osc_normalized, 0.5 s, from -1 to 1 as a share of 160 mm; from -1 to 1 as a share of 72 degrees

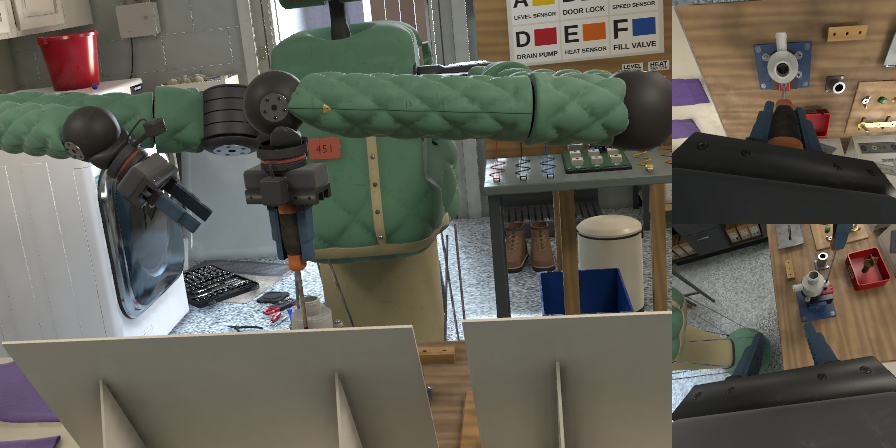R 552 -191 244, 0 71 -71, 100 0 0, 55. L 682 -12 218, 0 0 -100, 32 95 0, 29. Camera 1869 259 584, -95 -17 -27, -14 98 -12

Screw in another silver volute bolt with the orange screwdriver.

[0.002, 0.000, -0.001, 0.000, 0.000, 0.000, 0.00, 0.003, 0.001, 0.001, 0.001, 0.000, 0.803, 1.00]
